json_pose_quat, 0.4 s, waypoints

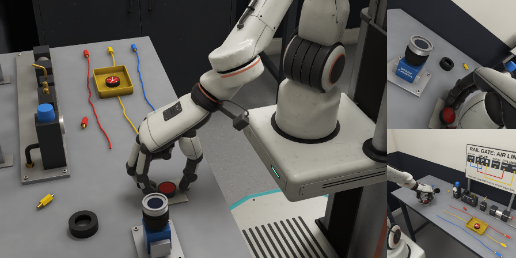R 465 180 26, 1 1 -100, 99 -14 1, 44, tips 21 34 177, 34 99 178, 9 99 178, -14 57 94, -30 55 84. Camera 677 1017 786, -25 -77 -59, -95 30 0
{"arm": {"position": [0.465, 0.180, 0.026], "rotation": [0.001, 0.755, 0.656, 0.006], "gripper": 0.044, "thumb": [0.021, 0.034, 0.177], "index": [0.034, 0.099, 0.178], "middle": [0.009, 0.099, 0.178], "ring": [-0.014, 0.057, 0.094], "little": [-0.030, 0.055, 0.084]}}

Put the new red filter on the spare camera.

{"arm": {"position": [0.465, 0.179, 0.025], "rotation": [-0.003, 0.752, 0.659, 0.003], "gripper": 0.032, "thumb": [0.021, 0.037, 0.177], "index": [0.034, 0.092, 0.178], "middle": [0.009, 0.091, 0.178], "ring": [-0.014, 0.058, 0.094]}}
